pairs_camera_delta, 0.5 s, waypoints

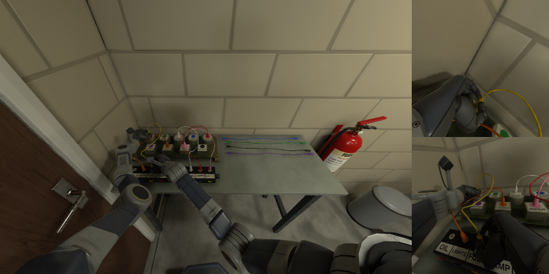R -271 155 694, -73 50 47, 1 -68 73, 2, tips 19 34 107, 19 57 107, 6 45 63, -10 43 56, -22 42 51. L -346 -25 855, 59 -18 78, 76 45 -47, 1, tips 18 -35 106, 19 -56 108, 7 -45 63, -11 -42 56, -22 -41 52. Base. Camera 625, 0 -75 -66

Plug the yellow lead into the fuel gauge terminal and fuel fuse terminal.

R: position x=+0 y=-6 z=-4 rotation rx=-0.3 ry=-0.5 rz=+0.6 grip=+4 thumb thumb_x=+0 thumb_y=-3 thumb_z=+0 index index_x=+0 index_y=+3 index_z=-1 middle middle_x=+0 middle_y=+0 middle_z=+0 ring ring_x=+0 ring_y=-1 ring_z=+0 little little_x=+1 little_y=+0 little_z=+1 | L: position x=+1 y=-4 z=-3 rotation rx=-4.2 ry=-2.0 rz=+2.2 grip=+4 thumb thumb_x=+0 thumb_y=+4 thumb_z=+0 index index_x=+0 index_y=-3 index_z=+0 middle middle_x=+0 middle_y=+0 middle_z=+0 ring ring_x=+0 ring_y=+0 ring_z=+0 little little_x=+0 little_y=+0 little_z=+0 | base forward=+0 left=-1 turn_left=+0.0
